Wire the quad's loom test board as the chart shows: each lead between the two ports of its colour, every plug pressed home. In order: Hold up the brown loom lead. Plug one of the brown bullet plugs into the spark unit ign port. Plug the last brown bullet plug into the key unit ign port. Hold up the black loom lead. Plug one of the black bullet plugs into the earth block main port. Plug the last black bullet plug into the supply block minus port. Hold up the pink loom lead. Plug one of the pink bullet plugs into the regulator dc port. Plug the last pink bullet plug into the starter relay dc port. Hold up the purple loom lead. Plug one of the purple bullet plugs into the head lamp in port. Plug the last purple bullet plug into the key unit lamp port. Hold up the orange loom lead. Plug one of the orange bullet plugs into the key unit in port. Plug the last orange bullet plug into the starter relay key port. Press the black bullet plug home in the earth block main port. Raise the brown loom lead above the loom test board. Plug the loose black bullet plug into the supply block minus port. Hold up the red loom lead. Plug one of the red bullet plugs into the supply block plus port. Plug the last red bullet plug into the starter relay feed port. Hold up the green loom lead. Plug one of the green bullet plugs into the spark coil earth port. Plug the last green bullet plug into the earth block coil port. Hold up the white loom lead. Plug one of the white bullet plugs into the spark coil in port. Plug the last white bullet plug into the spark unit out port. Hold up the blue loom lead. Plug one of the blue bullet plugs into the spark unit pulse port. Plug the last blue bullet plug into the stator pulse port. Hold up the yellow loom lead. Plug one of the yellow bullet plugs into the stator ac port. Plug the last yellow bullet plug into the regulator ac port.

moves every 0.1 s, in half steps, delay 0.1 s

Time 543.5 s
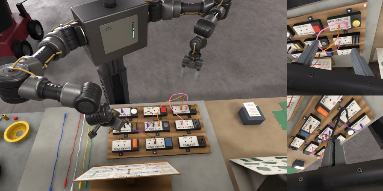C552 R471681349520593532415500552003e398603342 L566692431487594468593500463070e610619502

hold
hold
hold
L480498486
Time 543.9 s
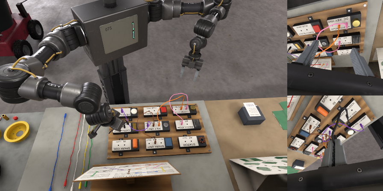C552 R471681349520593532415500552003e398603342 L566692431487594468593500463070e610619502

L457498469
L426496446
L403494429503500499500
L386492418e453474335
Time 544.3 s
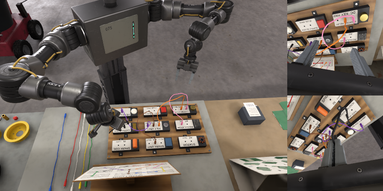C552 R471681349520593532415500552003e398603342 L553691422487594469593500463070e607617482

L380492416
L380492416
R500496504 L378492415500500500500e401470353
R504486511 L379492418e389454369
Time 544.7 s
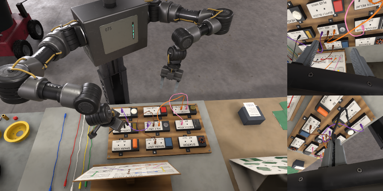C552 R471681349520593532415500552003e398603342 L528689404488595470593500463070e590612449

R507474514 L382492417501500498500
R506462520 L380492416
R507456523 L380492416
R510460522 L385492420500500500500
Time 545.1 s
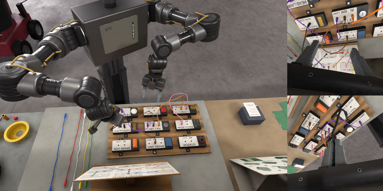C552 R472674352520593532415500553003e398599343 L503688386489595471593500463070e566607427

R508472517 L399492427e390492442
R505484509 L424494445500500500500
L451496462
L477498483
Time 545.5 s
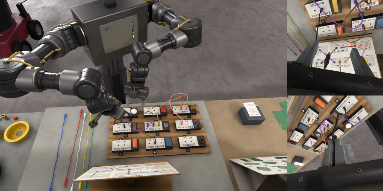C552 R473671355520593532415500552003e398597344 L486687375489595472593500463070e548606418

L494498493
hold
R501500503
hold
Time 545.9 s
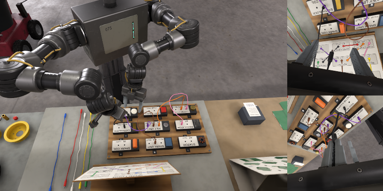C552 R473671355520593532415500552003e398597344 L485687374489595471593500463070e546606418

hold
hold
hold
hold
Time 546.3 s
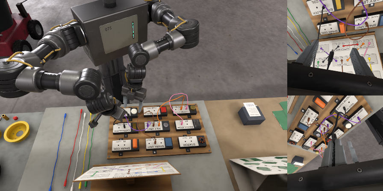C552 R473671355520593532415500552003e398597344 L485687374489595471593500463070e547606418

hold
hold
hold
hold
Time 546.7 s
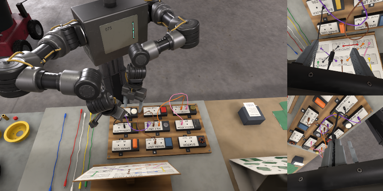C552 R473671355520593532415500552003e398597344 L485687374489595471593500463070e547606418

hold
hold
hold
hold
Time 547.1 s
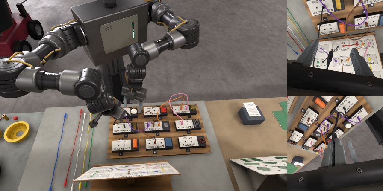C552 R473671355520593532415500552003e398597344 L485687374489595471593500463070e547606418

L492500488502500501474
L486502474503498499500
L483504466503498499500
L484506464503500499500
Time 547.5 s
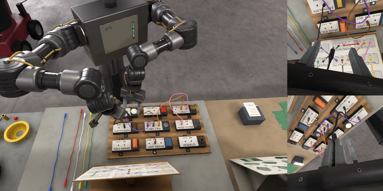C552 R473671355520593532415500552003e398597344 L483687369489596473593500464048e542607416

L486508467
L490508473
L495504487
hold
